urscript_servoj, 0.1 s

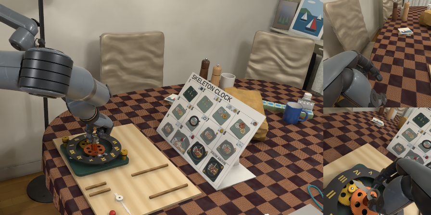R joints 86 89 -107 121 -122 29 -112, 473 -192 91, -5 20 -98, 99 11 -3, 9, tips 17 28 124, 25 65 125, 6 44 68, -13 41 60. L joints 75 94 -82 131 -127 46 -65, 496 167 175, 18 -51 -84, -87 -48 10, 13, tips 16 -26 123, 25 -67 125, 6 -43 74, -13 -40 67. Torso joints 617. Base. Camera -12 -1092 736, 59 68 -44, 79 -61 11
servoj([1.4980, 1.5546, -1.8714, 2.1194, -2.1207, 0.5029, -1.9617]) # right
rq_move(231) # right
set_thumb([0.017, 0.028, 0.124]) # right
set_index([0.025, 0.065, 0.125]) # right
set_middle([0.006, 0.044, 0.068]) # right
set_ring([-0.013, 0.041, 0.060]) # right
servoj([1.3088, 1.6375, -1.4397, 2.2843, -2.2090, 0.8079, -1.1340]) # left
rq_move(221) # left
set_thumb([0.016, -0.026, 0.123]) # left
set_index([0.025, -0.067, 0.125]) # left
set_middle([0.006, -0.043, 0.074]) # left
set_ring([-0.013, -0.040, 0.067]) # left
set_torso([0.617])
set_base([0.000, 0.000, 0.0000])

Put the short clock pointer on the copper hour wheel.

servoj([1.4811, 1.5410, -1.8729, 2.1046, -2.1301, 0.4847, -1.9581]) # right
rq_move(255) # right
set_thumb([0.018, 0.035, 0.122]) # right
set_index([0.024, 0.058, 0.123]) # right
set_middle([0.006, 0.044, 0.069]) # right
rq_move(219) # left
set_middle([0.006, -0.043, 0.075]) # left
set_base([0.000, 0.000, 0.0004])
